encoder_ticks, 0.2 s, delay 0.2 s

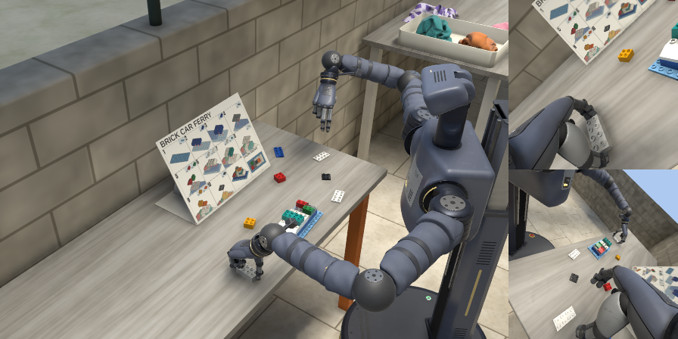R joints 100 95 -83 104 128 -93 -64, 358 -422 164, 0 0 -100, 18 98 0, 76, tips 15 1 124, 24 92 125, 7 92 125, -10 40 66, -22 39 59. L joints 88 54 -96 98 81 -46 10, 590 206 22, 0 1 -100, -80 60 0, 65, tips 15 -7 124, 24 -87 126, 7 -87 125, -10 -40 66, -21 -39 60. Torso joints 506. Base. Camera 472 1349 1177, 7 -82 -57, -100 -9 0
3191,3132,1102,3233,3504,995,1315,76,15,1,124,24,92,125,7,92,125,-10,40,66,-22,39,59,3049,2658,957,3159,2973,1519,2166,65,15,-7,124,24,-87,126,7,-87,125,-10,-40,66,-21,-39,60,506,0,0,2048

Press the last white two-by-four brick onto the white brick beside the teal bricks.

3192,3132,1102,3233,3504,995,1315,76,15,1,124,24,92,125,7,93,125,-10,40,66,-21,39,59,3066,2659,953,3161,2984,1512,2166,43,17,-42,118,22,-70,124,6,-70,122,-10,-40,63,-21,-39,57,506,0,0,2048
